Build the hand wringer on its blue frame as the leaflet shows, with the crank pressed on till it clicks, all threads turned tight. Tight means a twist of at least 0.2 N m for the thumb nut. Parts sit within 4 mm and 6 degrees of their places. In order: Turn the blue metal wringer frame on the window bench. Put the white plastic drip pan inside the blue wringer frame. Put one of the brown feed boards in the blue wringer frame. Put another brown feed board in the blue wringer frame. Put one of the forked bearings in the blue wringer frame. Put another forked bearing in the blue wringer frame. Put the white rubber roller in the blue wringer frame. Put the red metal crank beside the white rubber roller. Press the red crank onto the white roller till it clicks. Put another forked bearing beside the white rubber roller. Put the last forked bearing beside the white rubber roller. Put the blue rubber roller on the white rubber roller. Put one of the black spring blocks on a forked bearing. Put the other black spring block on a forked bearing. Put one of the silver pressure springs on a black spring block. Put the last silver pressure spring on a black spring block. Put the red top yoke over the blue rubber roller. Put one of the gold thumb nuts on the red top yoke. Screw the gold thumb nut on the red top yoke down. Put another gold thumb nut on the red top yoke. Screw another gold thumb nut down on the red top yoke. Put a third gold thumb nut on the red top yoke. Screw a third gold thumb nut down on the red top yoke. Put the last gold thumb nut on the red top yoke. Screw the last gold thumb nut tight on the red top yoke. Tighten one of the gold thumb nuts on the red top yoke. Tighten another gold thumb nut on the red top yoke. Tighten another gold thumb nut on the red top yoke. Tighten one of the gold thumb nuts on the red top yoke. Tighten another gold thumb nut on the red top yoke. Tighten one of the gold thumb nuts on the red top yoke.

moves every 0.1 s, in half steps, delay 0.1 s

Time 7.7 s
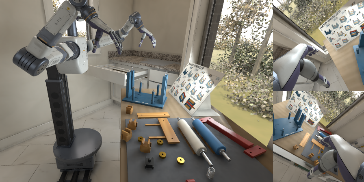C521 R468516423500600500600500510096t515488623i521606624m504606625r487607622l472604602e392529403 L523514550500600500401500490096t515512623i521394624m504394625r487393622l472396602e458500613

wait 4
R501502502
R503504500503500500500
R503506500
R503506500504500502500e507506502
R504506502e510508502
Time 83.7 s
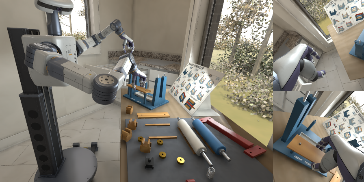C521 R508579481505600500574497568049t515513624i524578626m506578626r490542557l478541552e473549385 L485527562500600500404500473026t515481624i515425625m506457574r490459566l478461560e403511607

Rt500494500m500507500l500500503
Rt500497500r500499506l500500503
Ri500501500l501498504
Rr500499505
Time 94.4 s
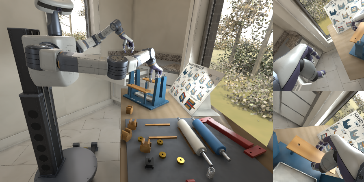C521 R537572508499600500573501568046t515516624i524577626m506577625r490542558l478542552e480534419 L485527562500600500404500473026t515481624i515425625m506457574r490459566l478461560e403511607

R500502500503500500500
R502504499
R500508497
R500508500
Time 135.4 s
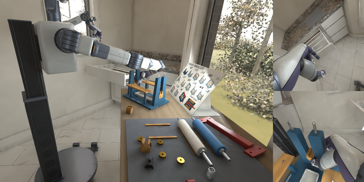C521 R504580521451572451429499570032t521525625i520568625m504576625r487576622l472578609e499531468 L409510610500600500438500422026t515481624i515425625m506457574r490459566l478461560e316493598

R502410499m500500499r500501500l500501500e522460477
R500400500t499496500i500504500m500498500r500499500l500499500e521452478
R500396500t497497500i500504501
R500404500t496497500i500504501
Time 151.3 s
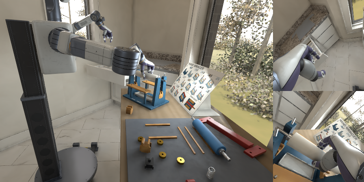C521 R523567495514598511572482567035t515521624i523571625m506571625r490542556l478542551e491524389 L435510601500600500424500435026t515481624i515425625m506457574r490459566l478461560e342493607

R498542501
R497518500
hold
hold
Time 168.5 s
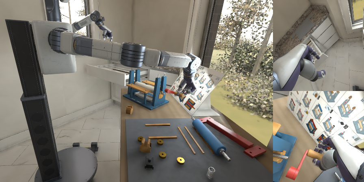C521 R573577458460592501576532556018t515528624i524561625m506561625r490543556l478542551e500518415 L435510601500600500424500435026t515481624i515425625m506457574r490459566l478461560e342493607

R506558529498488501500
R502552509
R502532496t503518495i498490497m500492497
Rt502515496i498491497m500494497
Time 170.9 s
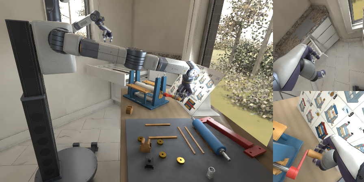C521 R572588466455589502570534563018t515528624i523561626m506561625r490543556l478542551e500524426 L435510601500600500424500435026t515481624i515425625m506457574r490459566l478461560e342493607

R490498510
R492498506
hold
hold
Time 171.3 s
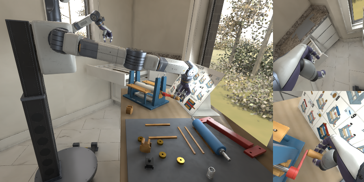C521 R570588467455590502570534563018t515528624i523561626m506561625r490543556l478542551e500524423 L435510601500600500424500435026t515481624i515425625m506457574r490459566l478461560e342493607

hold
R499504498t501517496i499490497m500494498
R496510495t501513496i499491497m500495498
R491522492t501511497i499492497m500496499
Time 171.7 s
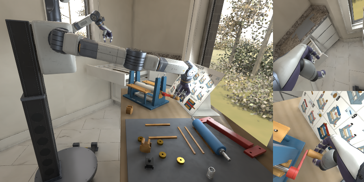C521 R570589467455589502570534563018t515527624i523561626m506561625r490543556l478542551e500524422 L435510601500600500424500435026t515481624i515425625m506457574r490459566l478461560e342493607

R487530487t501510498i499493498m500497499
R479536481t501508498i499494498
R474538475t500507499e491510448
R467534470t500506499l500500501
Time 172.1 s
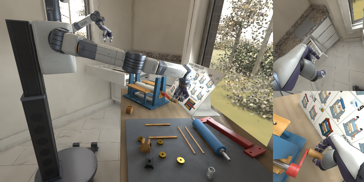C521 R567595464455589502570534563018t515528624i523562626m506561625r490543556l478542551e499527416 L435510601500600500424500435026t515481624i515425625m506457574r490459566l478461560e342493607

R465526467t500505499i499494498m500498499r500500501
R465518470l501500501
R470508473
R476500481t500501500i500495499r500499501l501499501
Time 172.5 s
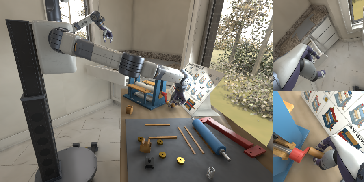C521 R561600458455589501570534563014t515532623i523562626m506559624r490543557l478542552e496528404 L435510601500600500424500435026t515481624i515425625m506457574r490459566l478461560e341493607

R484496487
R489498493
R496496498t500501500i500496499l500500501
Rr500500501
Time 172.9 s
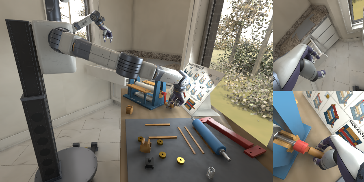C521 R558600456455589502570534563014t515531624i524561626m506559624r490542558l478541553e495528400 L435510601500600500424500435026t515481624i515425625m506457574r490459566l478461560e341493607

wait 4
R498496501
hold
hold
hold
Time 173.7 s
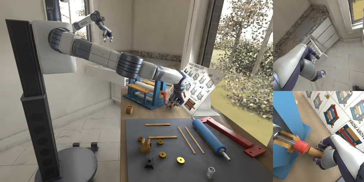C521 R558600456455589502570534563014t515532624i524562626m506559624r490542559l478541553e495527401 L435510601500600500424500435026t515481624i515425625m506457574r490459566l478461560e341493607

R497498500i500498499
Rt500501500i500499500
Rt500498500i500502500m500502500
Rt500495500i500504500m500505500
Rt500489500i500511499m500512500r500500502l500500501
Rt500492500i499510498m500513500l501498503
Ri499508498m500511500
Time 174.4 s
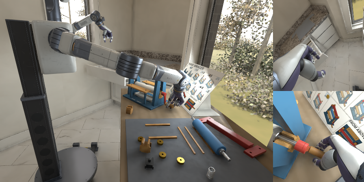C521 R558600456455589502570534563030t515524624i524571626m506568625r490542560l478541554e495527400 L435510601500600500424500435026t515481624i515425625m506457574r490459566l478461560e341493607

Ri500502500m500503501r500500502l501499503
Rt500499501i500498501m500499501l500500502
Rr500500502l500500502
R503494500m500498500r500500502l500500502
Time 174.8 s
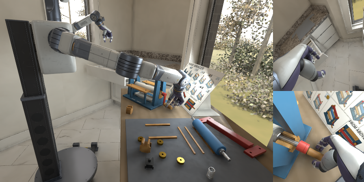C521 R558599456455589502570534563037t515521624i523574626m506574626r490542562l479539557e495527400 L435510601500600500424500435026t515481624i515425625m506457574r490459566l478461560e341493607

R510482500
R518464500r500500502l500500502
R526448500r500499501
R533434499r500499501
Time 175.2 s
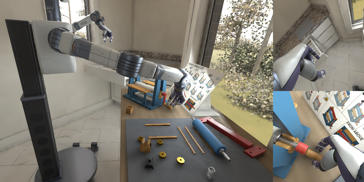C521 R560595456455589502570534563036t515521625i523573626m506572625r490542565l479539559e496525402 L435510601500600500424500435026t515481624i515425625m506457574r490459566l478461560e341493607

R536426499r500499501
R533432499
R527446498
R517468499
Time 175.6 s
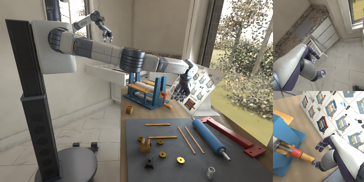C521 R566582456455589502570534563036t515521625i523573626m506572625r490541566l478539560e498521407 L435510601500600500424500435026t515481624i515425625m506457574r490459566l478461560e341493607

R508484501
hold
hold
R500500500
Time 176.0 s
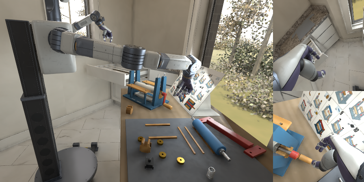C521 R568579456455589502570534563036t515521625i523573626m506572625r490540566l478539560e499520408 L435510601500600500424500435026t515481624i515425625m506457574r490459566l478461560e341493607

hold
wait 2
R502502499
hold
hold
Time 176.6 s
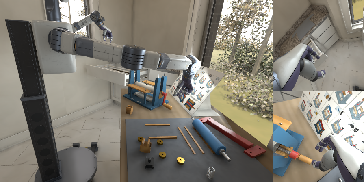C521 R568579456455589502570534563036t515521625i523573626m506572625r490540566l478539560e499520408 L435510601500600500424500435026t515481624i515425625m506457574r490459566l478461560e341493607

hold
hold
Rt515507500i501510500m500505501r500499501
Rt540526492i503536496m500526503r500498515l500500504
Rt551546477i503552486m500551497r496523547l497508529
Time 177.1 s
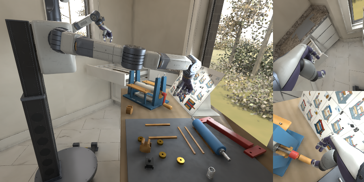C521 R568579456455589502570534563040t533529625i525586626m506581627r490539570l478539561e499520408 L435510601500600500424500435026t515481624i515425625m506457574r490459566l478461560e341493607

Rt536560461i502554474m498564483r493575548l487543544
Rt502561455i500532480m498548479r492604512l478575524
Rr496580484l482569499
Rt489515490i500506494m499510491r500527487l495537486
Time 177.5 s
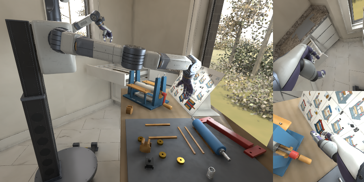C521 R568579456455589502570534563027t564600575i526638603m505646610r482636606l459606598e499520408 L435510601500600500424500435026t515481624i515425625m506457574r490459566l478461560e341493607

Rt496498504i497493507m499499501r501502498l500514489
Rt497485511i491464523m499464517r501479513l502499501
Rt488472513i491430527m500414506r504430510l507462514
Rt477461507i495422514m502407470r506407476l515427497
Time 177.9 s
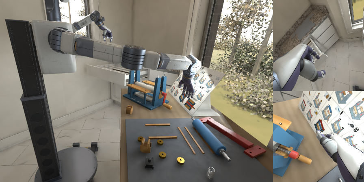C521 R568579456455589502570534563002t554588586i518605624m503605625r484610618l462607598e499520408 L435510601500600500424500435026t515481624i515425625m506457574r490459566l478461560e341493607

Rt470458496i499448502m503438453r506429451l516431467
Rt477470493i500477497r503472454l504461458
Rt486482494l505491474
Rt493496496i500496499m500499494r500500493l504500494
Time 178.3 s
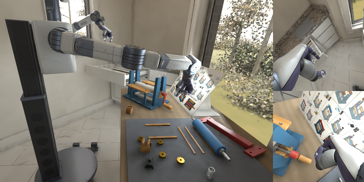C521 R568579456455589502570534563000t525547582i516554626m506544579r490540568l476538563e499520408 L435510601500600500424500435026t515481624i515425625m506457574r490459566l478461560e341493607

Rt497498498l502501497
Rt498498499i501495499m500500497l501501497 Lt500503501i500496501m500500504
Rt499498500 Lt500513502i502485502m499495523
Lt500523500i505476500m498475542
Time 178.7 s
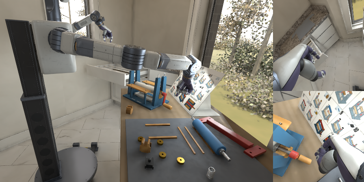C521 R568579456455589502570534563000t521544580i517548625m506544575r490540566l478539560e499520408 L435510601500600500424500435033t515486625i516419627m506457582r490459566l478461560e341493607

Lt500526498i507476498m499451543
Lt500519497i507484497m499443526
Lm502463508
Lm502482500
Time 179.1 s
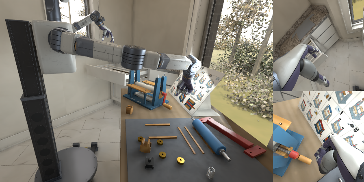C521 R568579456455589502570534563000t521544580i517548624m506544574r490540566l478539560e499520408 L435510601500600500424500435096t515512623i524396625m505399626r490459566l478461560e341493607

hold
L503502497t500495501i500505500m501506500
R497500500504506502500 L516508482t500488501i500511500m500512500
R493502498508514506500e498498481 L532514461502500499500t500485501m500512500
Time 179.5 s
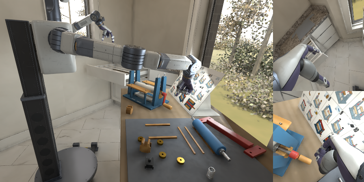C521 R568579456455589503570533563000t521544580i517548624m506544574r490540566l478539560e499520408 L435510600500600500424500435090t515507624i524403627m506402625r490459566l478461560e342493607

R491504495513524510500 L552524434503500497500t500487500i500505498m500512500
R489504493517532514500 L566530417503498497500t500488500i500508499m500512500
R488504492520536515500 L576534407503498497500t500489500i500512500m500512500e589458502
R486506493520536515500 L576534407503498495500t500494500i500506500m500505500e599456494
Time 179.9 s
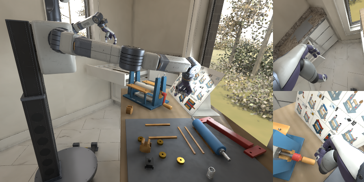C521 R566580456450584520578533552000t521544580i517548624m506544574r490540566l478539560e497521401 L447515587502600501425502434060t515490624i524415625m506417625r490459566l478461560e355487608

R485506494520536515500 L576534407t500496500i500505500m500504500e605460489
R483504496518536516500 L575536405502500496500t500495500i500503500m500503500e614466481
R483504496518536516500 L578536405502500496500t501478497i499511499m500511498r500500498l501499498e621470473
R485506494520534515500 L576536407505500496500t501493499i500504500m500504499r500501500l501500500e621474465
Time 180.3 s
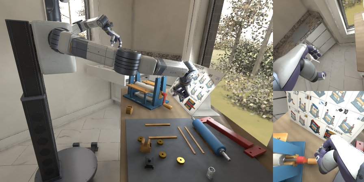C521 R563580456450576542586536537000t521544580i517548624m506544574r490540566l478539560e493523392 L461522569504600503425505434043t515481624i523422625m506423625r490459565l479461559e376480605

R485506494520536515500 L576534407503498495500t500505500i500499500m500497500r500500501e622478457
R483504496520536515500 L575534405m500494501
R481504495520536515500 L575534405502498496500
R481504495520536515500 L576536407505500496500
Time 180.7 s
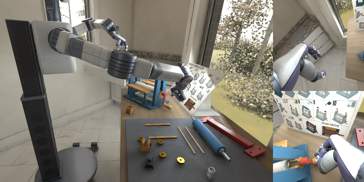C521 R560581456456564562589541521000t521544580i517548624m506544574r490540566l478539560e488524383 L476528551506600505426508433049t515485624i523421625m506421625r490460566l479461560e400477595

R483506496517534514500 L576536407505500496500e610502425
R485506497516530513500 L576536407503500495500e602504419
R487504497513524510500 L576534407e595508414
R490502498509518508500 L574534408502498496500
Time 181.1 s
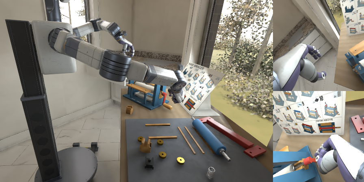C521 R557582456465554577588546508000t521544580i517548624m506544574r490540566l478539560e483524376 L490535533509599508427512433050t515486624i523421625m506421625r490460566l479461560e420478580

L576534407502498496500
L576536407503500495500
L576536407503500495500
L574538408503500495500e565556403
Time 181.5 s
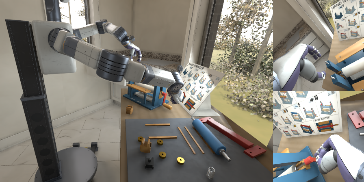C521 R557582456467552579588548505000t521544580i517548624m506544574r490540566l478539560e482524375 L505542516511599510427515433050t515486624i523421625m506421625r490460566l479461560e435483562

L565554418e558590416
L552576434502500496500e546618433
Re500500500 L531600462e528632462
L514608486e512630483
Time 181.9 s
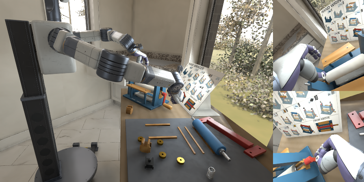C521 R557582455467552579588548505000t521544580i517548624m506544574r490540566l478539560e482524375 L515555502513599512428517433050t515486624i523421625m506421625r490460566l479461560e444503549

L503594500e499612498
L500566503e494584499
L498536501e496548498
hold
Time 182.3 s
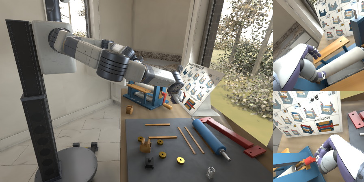C521 R557581456467552579588548505000t521544580i517548624m506544574r490540566l478539560e482523375 L516569502513598511428517433050t515486624i523421625m506421625r490460566l479461560e443520548

hold
hold
hold
R492502509502500499500
R484502518
